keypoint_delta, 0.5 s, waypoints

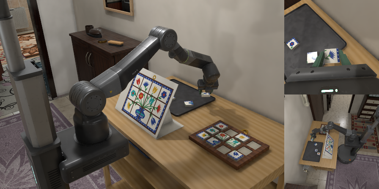R 335 765 1517, 1 80 60, 100 0 -2, 49. Base. Camera 854, -3 45 89, 100 6 0

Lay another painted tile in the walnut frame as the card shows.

R567499320449495469423503512 B500500500
